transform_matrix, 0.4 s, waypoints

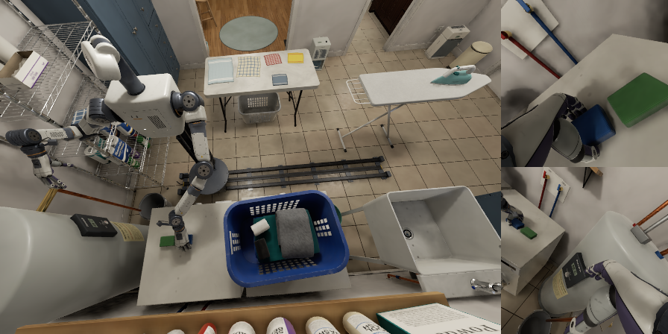R 342 -455 1247, 0 0 -100, 100 0 0, 96, tips 15 -12 123, 21 106 124, 4 106 125, -13 107 122, -28 104 102. L 685 30 872, 5 0 -100, -100 -1 -5, 65, tips 15 -6 124, 21 -86 125, 4 -86 125, -12 -87 122, -27 -93 108. Base. Camera 721 487 2010, -40 0 -92, 8 100 -4
right matrix: 0.000 1.000 -0.001 0.342 1.000 0.000 0.000 -0.455 0.000 -0.001 -1.000 1.247; gripper: 0.096; thumb: 0.015 -0.012 0.123; index: 0.021 0.106 0.124; middle: 0.004 0.106 0.125; ring: -0.013 0.107 0.122; little: -0.028 0.104 0.102
left matrix: 0.008 -0.999 0.049 0.685 -1.000 -0.008 0.001 0.030 0.000 -0.049 -0.999 0.872; gripper: 0.065; thumb: 0.015 -0.006 0.124; index: 0.021 -0.086 0.125; middle: 0.004 -0.086 0.125; ring: -0.012 -0.087 0.122; little: -0.027 -0.093 0.108
base: 0.000 0.000 0.000

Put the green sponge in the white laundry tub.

right matrix: -0.001 1.000 0.000 0.341 1.000 0.001 0.000 -0.455 0.000 0.000 -1.000 1.248
left matrix: 0.007 -0.998 0.055 0.685 -1.000 -0.007 0.001 0.029 -0.001 -0.055 -0.998 0.874; gripper: 0.033; thumb: 0.015 -0.021 0.125; index: 0.021 -0.075 0.126; middle: 0.004 -0.075 0.125; ring: -0.012 -0.075 0.122; little: -0.027 -0.079 0.109
